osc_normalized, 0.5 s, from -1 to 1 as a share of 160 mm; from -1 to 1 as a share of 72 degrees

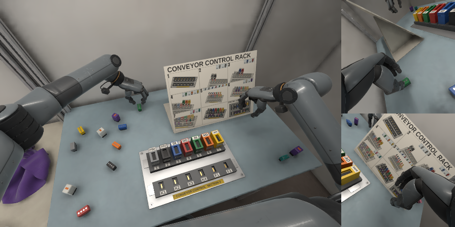R 452 -406 1018, 0 -1 -100, 93 36 -1, 37, tips 17 20 124, 26 74 124, 6 74 125, -13 40 67. L 657 37 949, -1 0 -100, -1 100 0, 25, tips 17 -28 123, 26 -70 124, 6 -70 124, -13 -40 66. Base. Camera 125 -17 1503, 60 -12 -79, -20 -98 0

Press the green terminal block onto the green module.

[0.000, 0.000, 0.000, 0.000, 0.000, 0.000, 0.22, 0.000, 0.000, 0.000, 0.000, 0.000, 0.000, 0.000, 0.000, 0.000, 0.000, 0.000, 0.000, 0.009, -0.004, -0.012, 0.000, 0.000, 0.000, 0.33, 0.001, -0.034, -0.001, 0.000, 0.015, -0.001, 0.000, 0.027, -0.001, 0.000, 0.000, 0.005, 0.000, 0.000, 0.000]
